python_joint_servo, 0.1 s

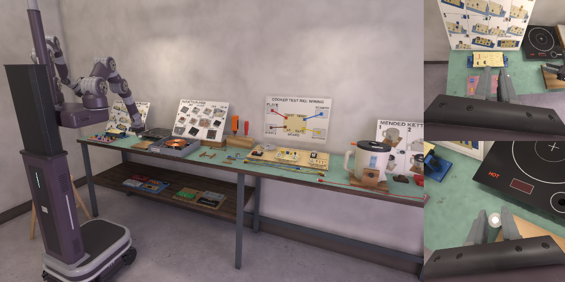R joints -15 46 78 27 125 17 37, 553 -4 68, 53 38 -76, 59 -81 1, 27. L joints 39 -4 53 100 -87 -33 -134, 449 344 331, 70 -15 -70, -20 -98 1, 16. Torso joints 794. Base. Camera -838 -1312 575, 86 43 -29, 44 -90 -1
right.servo_j([-0.258, 0.810, 1.362, 0.467, 2.190, 0.290, 0.638])
right.gripper.move(0.027)
left.servo_j([0.676, -0.078, 0.932, 1.752, -1.515, -0.583, -2.331])
left.gripper.move(0.016)
torso.move(0.794)
base.move(0.000, 0.000, 0.000)

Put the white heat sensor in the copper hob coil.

right.servo_j([-0.140, 0.710, 1.439, 0.511, 2.175, 0.315, 0.616])
right.gripper.move(0.022)
left.servo_j([0.675, -0.079, 0.932, 1.752, -1.514, -0.582, -2.331])
